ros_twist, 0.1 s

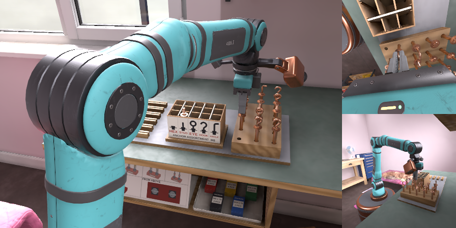R 723 -252 129, 0 0 -100, 100 -9 0, 6. Base. Camera -90 -241 613, 82 21 -53, 21 -98 -6

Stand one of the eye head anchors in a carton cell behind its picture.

twist: {linear: {x: -0.004, y: 0.019, z: 0.195}, angular: {x: 0.00, y: 0.00, z: 0.00}}
gripper: {position: 0.000}
cmd_vel: {linear: {x: 0.000, y: 0.000}, angular: {z: 0.00}}
